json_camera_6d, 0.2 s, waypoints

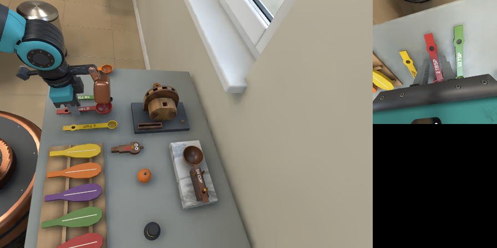R -342 -50 634, -12 54 83, -23 -83 51, 27. Camera 1322, 27 -56 -78
{"arm": {"position": [-0.342, -0.050, 0.634], "rotation": [-0.966, 0.134, -0.222, -0.232, -0.828, 0.511], "gripper": 0.027}}

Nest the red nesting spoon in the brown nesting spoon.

{"arm": {"position": [-0.343, -0.049, 0.635], "rotation": [-0.966, 0.136, -0.219, -0.232, -0.829, 0.509], "gripper": 0.027}}
